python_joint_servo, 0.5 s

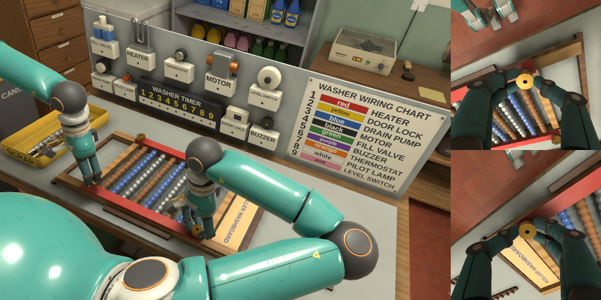R joints 100 80 -51 141 -73 96 -151, 335 -193 73, 0 0 -100, 53 85 0, 18, tips 0 -17 145, 12 18 147, -12 17 146. L joints 135 73 -87 137 -69 79 154, 339 134 85, 1 0 -100, 43 90 0, 19, tips 0 19 145, 12 -17 147, -12 -16 146. Torso joints 386. Base. Camera -93 -379 710, 73 25 -64, 41 -91 11
right.servo_j([1.748, 1.394, -0.882, 2.456, -1.270, 1.680, -2.640])
right.gripper.move(0.018)
right.move_thumb(0.000, -0.017, 0.145)
right.move_index(0.012, 0.018, 0.147)
right.move_middle(-0.012, 0.017, 0.146)
left.servo_j([2.353, 1.279, -1.516, 2.391, -1.197, 1.384, 2.696])
left.gripper.move(0.019)
left.move_thumb(0.000, 0.019, 0.145)
left.move_index(0.012, -0.017, 0.147)
left.move_middle(-0.012, -0.016, 0.146)
torso.move(0.386)
base.move(0.000, 0.000, 0.000)

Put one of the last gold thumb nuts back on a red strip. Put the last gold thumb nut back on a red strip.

right.gripper.move(0.003)
right.move_thumb(0.000, -0.010, 0.142)
right.move_index(0.012, 0.010, 0.144)
right.move_middle(-0.012, 0.011, 0.144)
left.servo_j([2.335, 1.282, -1.526, 2.414, -1.226, 1.369, 2.716])
left.gripper.move(0.003)
left.move_thumb(0.000, 0.011, 0.142)
left.move_index(0.012, -0.009, 0.144)
left.move_middle(-0.012, -0.012, 0.144)
